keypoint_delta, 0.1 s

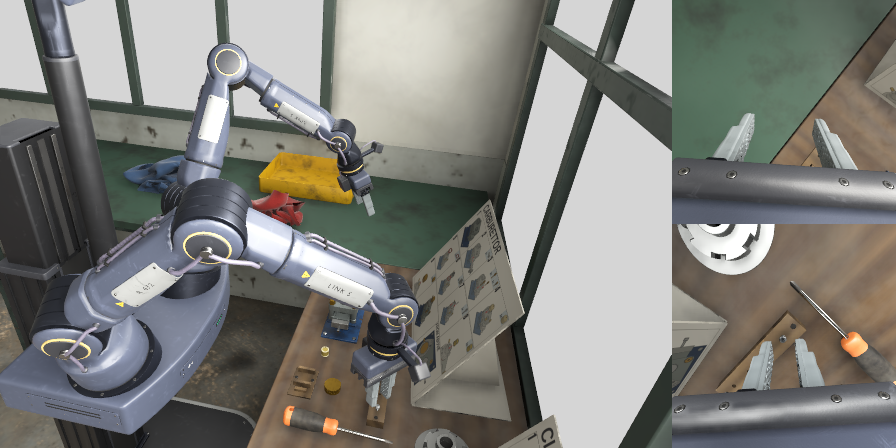R 116 697 584, 0 100 0, -82 0 -58, 24. L 112 598 1146, 35 93 14, 37 0 -93, 63. Base. Camera 757, 3 50 87, 100 -5 0

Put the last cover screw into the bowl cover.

R500503500501499500501499500 L500500500 B500500500
